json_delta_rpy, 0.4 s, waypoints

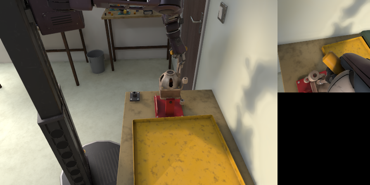R 537 -55 277, 4 38 -92, 24 -90 -36, 55, tips 11 -11 103, 18 35 55, 3 80 105, -7 30 52, -16 27 51. Base. Camera 53 -822 767, 26 74 -62, 93 -36 -4

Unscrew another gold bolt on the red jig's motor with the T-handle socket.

{"arm": {"position": {"x": 0.2, "y": 1.2, "z": -2.3}, "rotation": {"roll": -0.1, "pitch": 0.0, "yaw": 0.2}, "grip": 0.70, "thumb": {"thumb_x": 0.1, "thumb_y": 0.2, "thumb_z": -0.4}, "index": {"index_x": 0.3, "index_y": 2.5, "index_z": -3.1}, "middle": {"middle_x": 0.7, "middle_y": 0.2, "middle_z": 0.0}, "ring": {"ring_x": 0.1, "ring_y": 2.9, "ring_z": -2.2}, "little": {"little_x": 1.1, "little_y": 0.0, "little_z": -0.8}}, "base": {"forward": 0.0, "left": 0.2, "turn_left": 0.0}}
